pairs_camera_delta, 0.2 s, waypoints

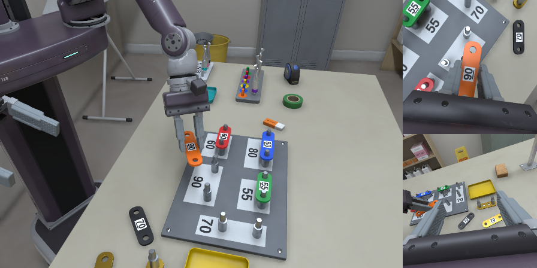R -254 23 452, 91 42 5, -27 67 -69, 94. L -23 23 695, 12 97 21, -97 15 -17, 31. Camera 557, -2 -78 -63

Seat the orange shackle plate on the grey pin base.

R: position x=+0 y=+0 z=+0 rotation rx=+0.1 ry=+0.0 rz=-0.1 | L: position x=+23 y=+14 z=-18 rotation rx=-0.1 ry=+11.9 rz=+9.2 grip=-10
